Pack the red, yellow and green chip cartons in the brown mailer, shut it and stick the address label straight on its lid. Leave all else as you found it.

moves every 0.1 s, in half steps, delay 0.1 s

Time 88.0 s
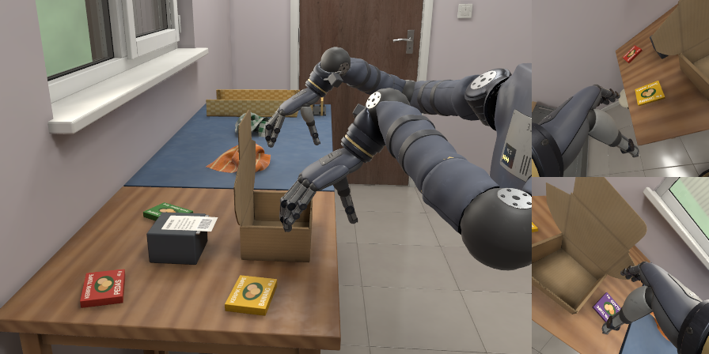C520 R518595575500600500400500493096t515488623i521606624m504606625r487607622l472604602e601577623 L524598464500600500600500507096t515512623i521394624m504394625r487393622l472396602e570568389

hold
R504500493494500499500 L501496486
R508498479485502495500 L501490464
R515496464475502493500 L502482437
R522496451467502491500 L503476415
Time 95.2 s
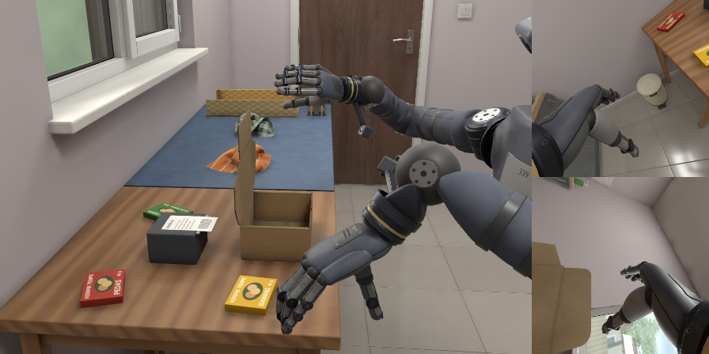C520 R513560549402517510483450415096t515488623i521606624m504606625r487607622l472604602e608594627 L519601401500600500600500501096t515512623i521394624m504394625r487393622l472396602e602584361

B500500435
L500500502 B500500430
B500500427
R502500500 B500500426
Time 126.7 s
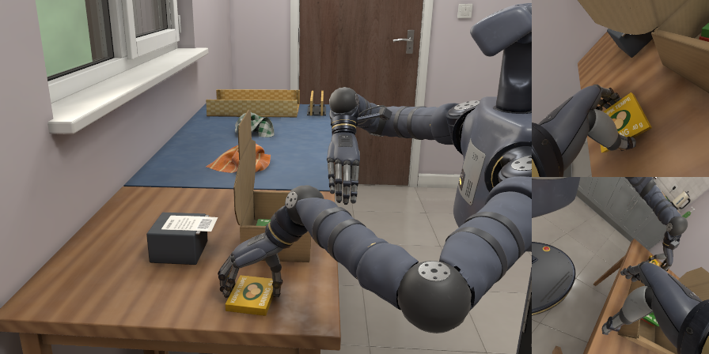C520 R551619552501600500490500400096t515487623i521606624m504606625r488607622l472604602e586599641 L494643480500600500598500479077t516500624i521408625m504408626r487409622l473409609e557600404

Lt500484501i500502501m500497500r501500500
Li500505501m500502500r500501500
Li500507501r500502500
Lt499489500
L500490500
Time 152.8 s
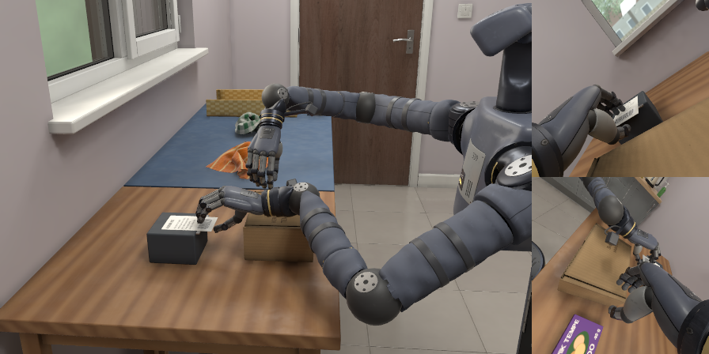C520 R503619570500600498473498404040t515519625i521575626m504573626r488574622l472576609e574587634 L469627525431572508572569492028t515474624i521432625m504431625r488431622l473429609e546626444

Rt500502499i500497499m500498499
Rt500502500i500499500m500500499 Lt500497500i500504500m500505500r500504500l500504500
Lt500496500i500505500r500505500l500505500
Ri500501500m500501500 Li500505500m500505500r500505500l500505500
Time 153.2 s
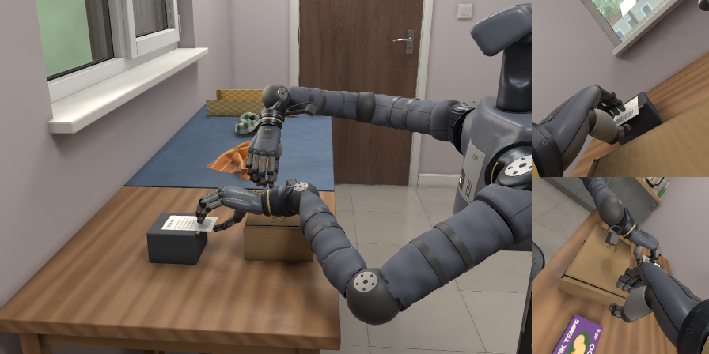C520 R503619570500600498473498404034t515522624i521571626m504571625r488572622l472574609e574587634 L469627525431572508572569492025t515473624i521434625m504434626r488433622l473431609e546626444

Lt500497500i500505500m500506500r500505500l500505500
Lt500497500i500505500m500505500r500505500l500505500
Lt500497500i500505500m500506500r500505500l500505500
Lt500497500i500505500m500506500r500505500l500505500
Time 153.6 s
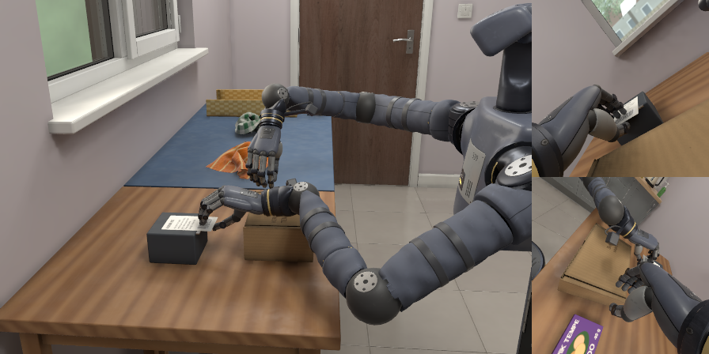C520 R503619570500600498473498404034t515522625i521571625m504571625r488572622l472574609e574587634 L469627525431572508572569492014t516469624i521440625m504440626r488439622l472437609e546626444

Lt499497500i500505500m500506500r500505500l500505500
Lt499496501i500505500m500506500r500505500l500505500
Lt500495500i500506500m500501499r500505500l500506500
Lt500496500r500504500
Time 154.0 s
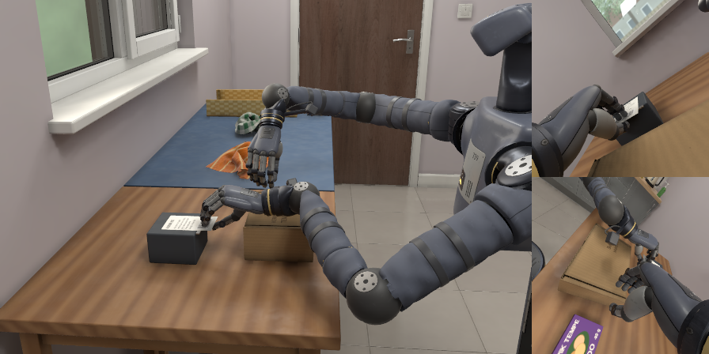C520 R504619570500600498473498404034t515522625i521571625m504571625r488572622l472574609e574587634 L469626525431572508571570492008t515468625i521446626m504445627r488446622l472444609e546626444

Lt501490497i499504498m500505498r500506500l500506500
hold
Lt501489497i500505498m500506499r500504500
L498502500r500503499
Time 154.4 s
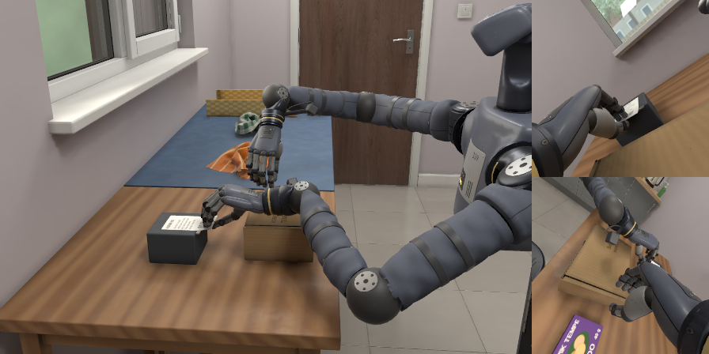C520 R504619570500600498473498404034t515522625i521571625m504571625r488572622l472574609e574587634 L469626525431572508571570492004t515466625i520448625m504446626r487450623l472450610e546625444

R500502500 L500492498i500504499
L504474499t501490497i499504498r501504498
R502500502502500500500 L513450498500500502500t500490497i499506498m501505498
L527430499501500506500t500491497i499507497m501505498e489476496
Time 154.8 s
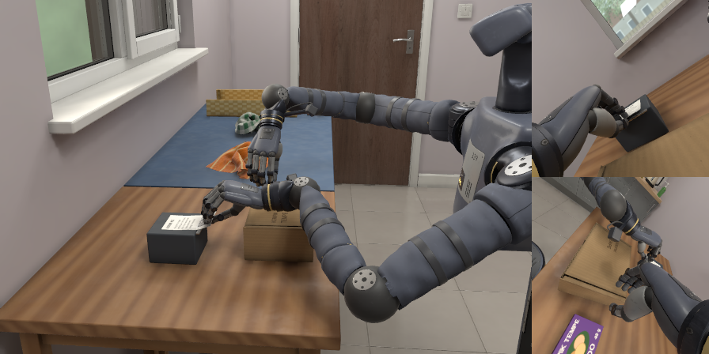C520 R503619570500600498473498404034t515522625i521571625m504571625r488572622l472574609e574587634 L470620525430571507571570492000t516461624i521449625m504450625r488453621l472451609e545624444

L547418497503500517500t500491497i500507497e492480490
L567418503503500525500t500490497i499508497e497490495
L585442525502498523500t501489496m500504498e498504520
L598466550501498516500t501488496i499509497e497512548
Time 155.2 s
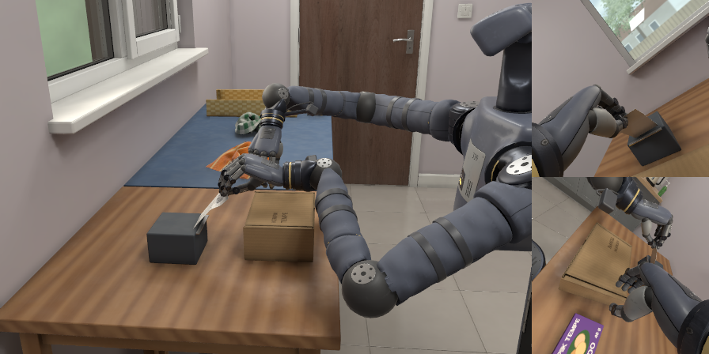C520 R504619570500600499473499404034t515522625i521571625m504571625r488572622l472574609e574586634 L483604527421560509560580493000t515461624i520450625m504450626r488454621l472451609e544621444

L603486565502500513500t501486495i500510496m500505498e498518571
L599498569500500508500e499516577
L586502560501498504500t501484494i499511495m501506497
L572500549501498504500t501483493
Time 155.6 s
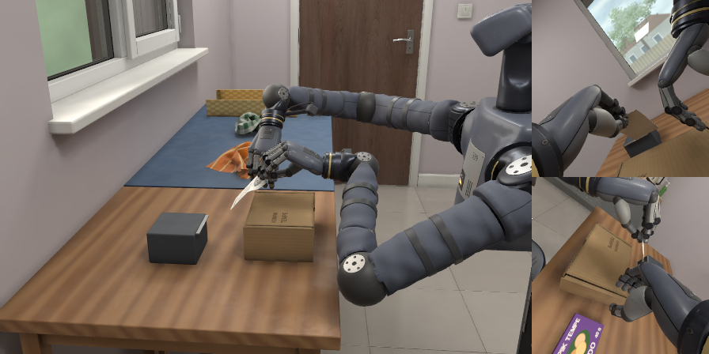C520 R504619570500600499473499404034t515522625i521571625m504571625r488572622l472574609e574586634 L504602540417555509554584495000t515461624i522451625m504450626r488454621l472451609e544625460

L554500537t501481493i498511495m501507496r500501499
L538500526500500502500
L520500514t502480492i498513494
Lt502479491m500508496
